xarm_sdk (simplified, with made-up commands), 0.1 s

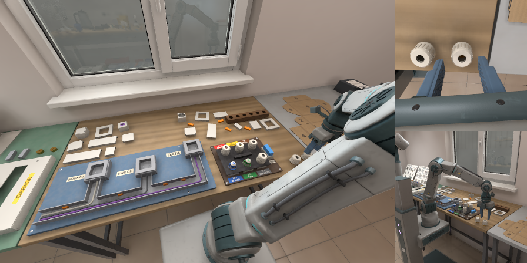R 213 -453 70, 0 1 -100, 6 -100 -1, 45. Base. Camera 2 124 550, 68 -22 -70, -31 -95 0
arm.set_servo_cartesian([213.1, -453.4, 69.6, -179.7, 0.0, 3.5])
arm.set_gripper_position(350)
base.move(0.0, 0.0, 0.0)

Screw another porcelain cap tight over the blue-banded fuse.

arm.set_servo_cartesian([212.1, -454.7, 66.7, -179.9, -0.2, 3.5])
base.move(0.1, 0.0, 0.0)
